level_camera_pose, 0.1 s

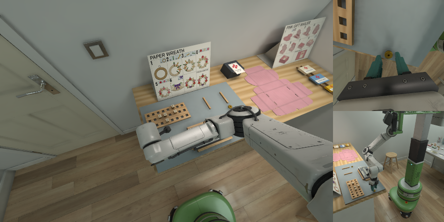R -64 613 120, 0 100 1, 74 0 -67, 38. Base. Head -20 61. Camera 670, 0 87 49, 100 0 0
R484653280500600501574500433038 B500500500 E500500

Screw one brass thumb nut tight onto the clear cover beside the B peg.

R484656280 E501500
